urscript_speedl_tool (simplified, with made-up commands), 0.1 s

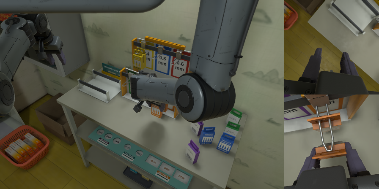R 61 626 649, 22 91 35, 84 0 -54, 51. L -366 432 729, 1 94 34, 100 0 -2, 40. Base. Camera 753, -1 65 76, 100 1 0

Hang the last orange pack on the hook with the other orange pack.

right: speedl(in_tool([0.066, -0.005, 0.047, -0.06, -0.06, -0.02]), a=5)
right: rq_move(121)
left: speedl(in_tool([0.000, 0.000, 0.000, 0.00, 0.00, 0.00]), a=5)
left: rq_move(146)
set_base([0.000, 0.000, 0.00])
